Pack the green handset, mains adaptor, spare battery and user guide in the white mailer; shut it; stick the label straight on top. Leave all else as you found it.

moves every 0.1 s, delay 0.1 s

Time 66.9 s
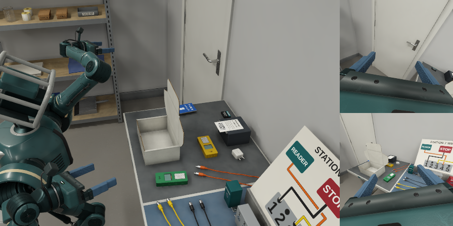C535 R459663402574513567567476430110e411728346 L426660620574522564566496425110e433647527

hold
L511494506502498498500
L528484516506496495500
L540477522508494494500
L542475523508494493500
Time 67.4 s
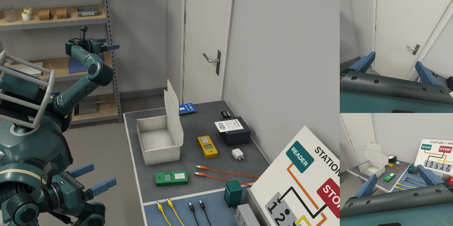C535 R459663402574513567567476430110e411728346 L434656625572515568569497428110e436649526

L541475522508494492500e512518495
L541476522509493492500e511517497
L541476522509493492500
L541476523509493492500
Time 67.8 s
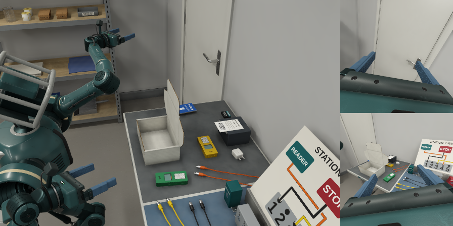C535 R459663402574513567567476430110e411728346 L453645635566498575575498434110e441657524

L541476523509493492500
L541475522509494493500e508516513
L540475522509494493500e506514517
L540475523509493492500e505516522
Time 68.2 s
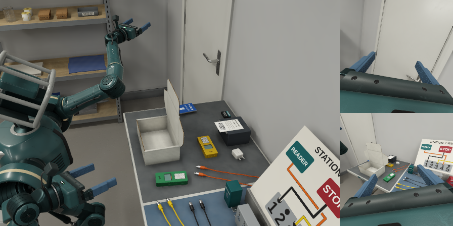C535 R459663402574513567567476430110e411728346 L471635645557481580581497441110e446665528

L540475523509493492500e505519529
L540475522508494492500e504526538
L530483515506495495500e502522532
L514494506504498498500e500511515
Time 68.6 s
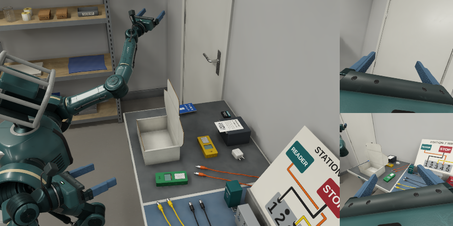C535 R459663402574513567567476430110e411728346 L488625654547466582585494448110e448673541

Le500504504
hold
L500500501
hold
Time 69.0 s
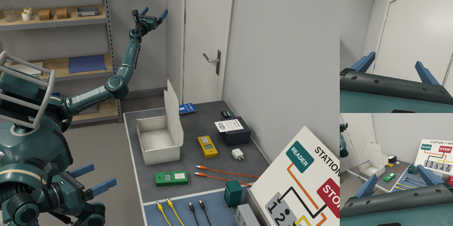C535 R459663402574513567567476430110e411728346 L489624655546464581586494449110e448676544

L500500500500499501500
L499500501501498503500
L499500502502497505500
L499501503503496508500e501505506
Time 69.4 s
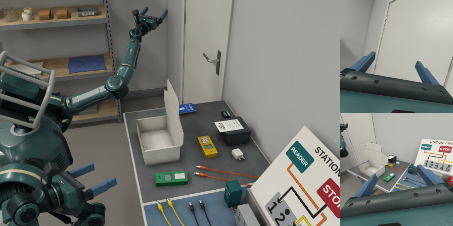C535 R459663402574513567567476430110e411728346 L489624655545464582587497451110e447676545

L499500503503496510500
L498501504504495511500
L496501505505493513500e500507507
L496502506506491516500e500508508
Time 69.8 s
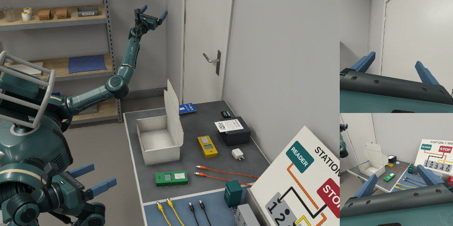C535 R459663402574513567567476430110e411728346 L488624657544467583590514458110e447677546

L496501507506490517500e499507508
L494501507507489519500e499507509
L493501507508488521500e499508509
L492501507508487522500e499507510
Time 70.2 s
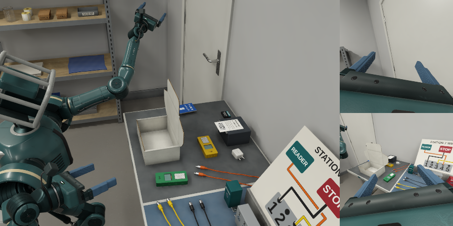C535 R459663402574513567567476430110e411728346 L486625660540470587587542475110e447680550

L490500508508485523500e498508512
L489499507509483525500e497511511
L488497506510482526500e497510512
L487495505511481526500e497510512
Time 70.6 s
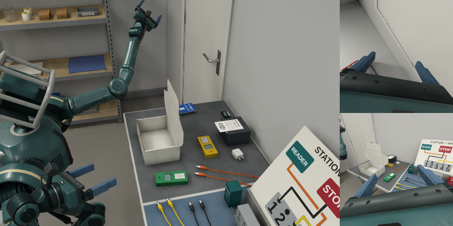C535 R459663402574513567567476430110e411728346 L482624663530471591568573501110e446684555

L486493504512480527500
L487492502512479528500
L488489498513477528500
L490487495515477528500e495512512
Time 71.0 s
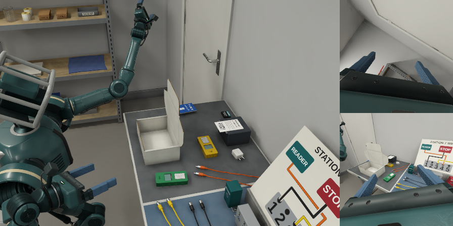C535 R459663402574513567567476430110e411728346 L476621664515463592527591532110e445689560

L493486492516476528500e495511510
L496484488517475529500e494511512
L501483484518475529500e493511514
L505484481519476528500e493511514
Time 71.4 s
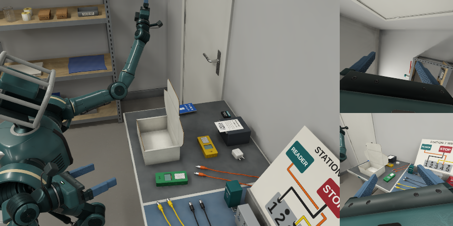C535 R459663402574513567567476430110e411728346 L474614660503444583472579554110e442693566

Re500501500 L511486478520476528500e492511512
L517489476521476528500e492511512
L523492474522477528500e491510513
L528497473522479527500e491510512
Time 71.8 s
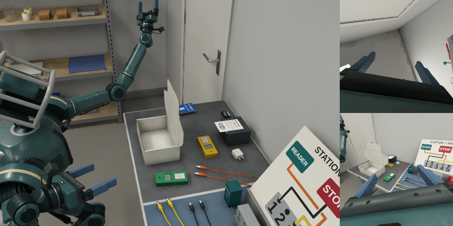C535 R459663402574513567567476430110e411728346 L480609650505423563425539554110e439698571

L532503473523480527500e490510513
L536509473523480527500e491510510
L538516475523481526500e491509510
L540522477523483525500e490507511
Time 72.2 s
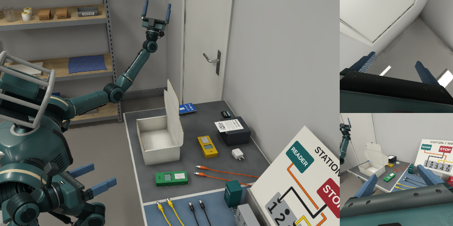C535 R459663402574513567567476430110e411728346 L494611639524411538406488532110e436702576

L540528480522485525500e490508510
L538532483521486524500e490508509
L536536487520487524500e492507509
L533538490519488523500
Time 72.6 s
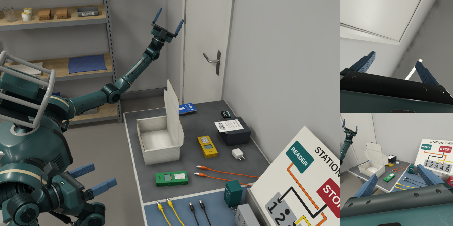C535 R459663402574513567567476430110e411728346 L511624630551416518414448500110e432706580

L530540493518490521500
L527541496517491519500e492503506
L523540498515492518500e493505504
L519538499514493517500e494505504
